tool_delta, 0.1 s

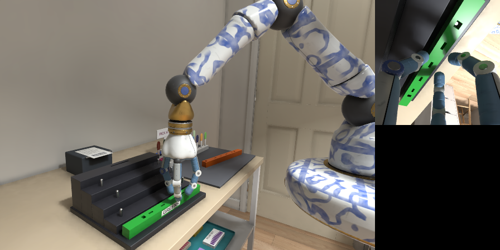R -16 267 538, 0 100 -2, 82 -1 -57, 32, tips 0 -23 151, 20 15 149, -19 15 149. Base. Camera 325, 0 18 98, 100 -3 0

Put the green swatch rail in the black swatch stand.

R492509493500500500515t500492497i509503498m491503498 B500500500
